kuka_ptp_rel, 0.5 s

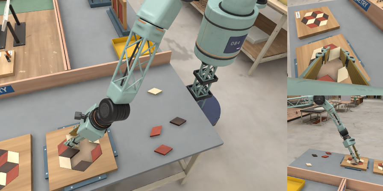R joints 62 75 72 101 -32 -53, 374 -1015 88, -28 -57 -77, -87 48 -4, 46. Torso joints 345. Base. Camera 892 -891 928, -60 25 -76, 34 94 5

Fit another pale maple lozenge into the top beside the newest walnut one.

PTP_REL {A1 0.68, A2 1.06, A3 -0.96, A4 1.51, A5 1.73, A6 -1.17}
GRIP(36.3)
